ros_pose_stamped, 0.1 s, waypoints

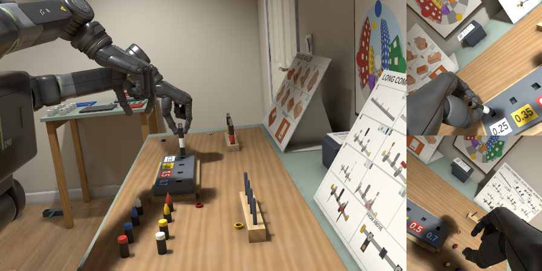R 434 -150 232, 0 0 -100, 100 0 0, 13, tips 15 27 125, 15 66 125, 6 44 74, -10 40 66, -21 39 60. L 497 97 123, 1 0 -100, -100 2 -1, 2, tips 15 -35 124, 16 -59 125, 6 -45 63, -10 -43 56, -22 -41 51. Base. Camera 581 -996 371, -2 97 -24, 100 0 -10
right_pose: {position: {x: 0.4339, y: -0.1499, z: 0.2315}, orientation: {x: -0.707, y: -0.707, z: 0.000, w: 0.001}}
right_gripper: {position: 0.0131}
right_thumb: {thumb_x: 0.0152, thumb_y: 0.0270, thumb_z: 0.1247}
right_index: {index_x: 0.0152, index_y: 0.0663, index_z: 0.1254}
right_middle: {middle_x: 0.0064, middle_y: 0.0437, middle_z: 0.0743}
right_ring: {ring_x: -0.0098, ring_y: 0.0399, ring_z: 0.0660}
right_little: {little_x: -0.0213, little_y: 0.0391, little_z: 0.0597}
left_pose: {position: {x: 0.4974, y: 0.0966, z: 0.1227}, orientation: {x: -0.700, y: 0.715, z: -0.001, w: 0.004}}
left_gripper: {position: 0.0019}
left_thumb: {thumb_x: 0.0151, thumb_y: -0.0350, thumb_z: 0.1243}
left_index: {index_x: 0.0160, index_y: -0.0588, index_z: 0.1253}
left_middle: {middle_x: 0.0064, middle_y: -0.0450, middle_z: 0.0630}
left_ring: {ring_x: -0.0101, ring_y: -0.0431, ring_z: 0.0556}
left_little: {little_x: -0.0219, little_y: -0.0415, little_z: 0.0511}
base: {forward: 0.0000, left: 0.0000, turn_left: 0.000}

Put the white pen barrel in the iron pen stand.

right_pose: {position: {x: 0.4338, y: -0.1500, z: 0.2315}, orientation: {x: -0.707, y: -0.707, z: -0.003, w: 0.006}}
right_gripper: {position: 0.0126}
right_thumb: {thumb_x: 0.0153, thumb_y: 0.0277, thumb_z: 0.1241}
right_index: {index_x: 0.0150, index_y: 0.0665, index_z: 0.1254}
right_middle: {middle_x: 0.0063, middle_y: 0.0436, middle_z: 0.0745}
right_ring: {ring_x: -0.0107, ring_y: 0.0400, ring_z: 0.0661}
right_little: {little_x: -0.0209, little_y: 0.0388, little_z: 0.0598}
left_pose: {position: {x: 0.4940, y: 0.0975, z: 0.1168}, orientation: {x: -0.681, y: 0.732, z: -0.005, w: 0.007}}
left_gripper: {position: 0.0000}
left_thumb: {thumb_x: 0.0159, thumb_y: -0.0468, thumb_z: 0.1207}
left_index: {index_x: 0.0177, index_y: -0.0480, index_z: 0.1215}
left_middle: {middle_x: 0.0063, middle_y: -0.0445, middle_z: 0.0629}
left_ring: {ring_x: -0.0102, ring_y: -0.0434, ring_z: 0.0554}
left_little: {little_x: -0.0214, little_y: -0.0411, little_z: 0.0514}
base: {forward: -0.0002, left: -0.0007, turn_left: -0.001}
